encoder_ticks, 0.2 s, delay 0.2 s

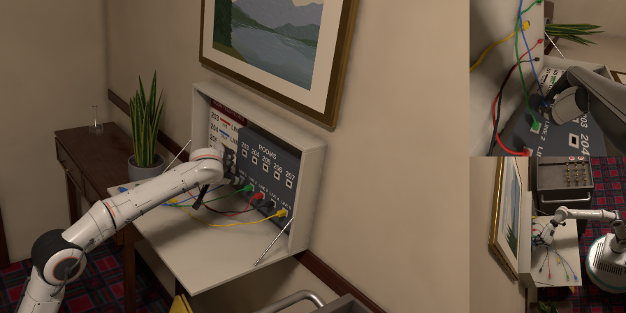R joints -22 16 61 29 64 -137, 693 391 106, 79 30 -53, -35 94 0, 0, tips 24 50 176, 24 79 178, 10 64 89, -15 61 79, -32 60 72. Torso joints 189. Base. Camera 298 -845 821, 27 86 -44, 96 -26 7
1802,2226,2746,2374,2777,488,0,24,50,176,24,79,178,10,64,89,-15,61,79,-32,60,72,189,0,0,2048

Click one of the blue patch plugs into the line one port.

1802,2221,2756,2378,2767,484,0,23,53,175,24,75,177,10,64,89,-14,61,79,-31,59,72,189,0,0,2048
